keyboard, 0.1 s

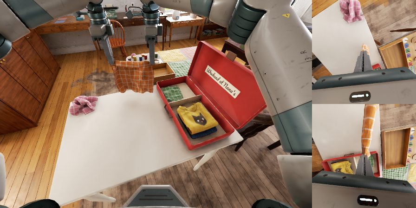R -19 300 561, 0 100 0, -1 0 100, 2. L -228 300 561, 0 100 0, 0 0 100, 2. Base. Head 0 48. Camera 585, 0 75 67, 100 0 0

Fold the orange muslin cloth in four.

R> d1 f10 s3 x2 L> a2 f10 s2 x2
